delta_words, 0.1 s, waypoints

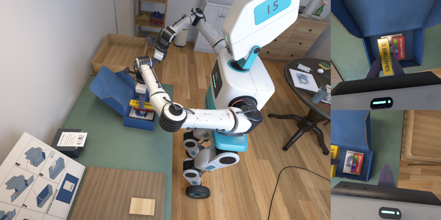R -27 654 900, -34 94 3, 9 0 100, 0. L -45 707 665, 0 100 0, 13 0 99, 34. Base. Camera 826, 8 74 66, 99 -11 0

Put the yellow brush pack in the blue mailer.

R right 0 tipaway 0 L left 6 down 60 away 1 tipaway 0 close 6 B501500500
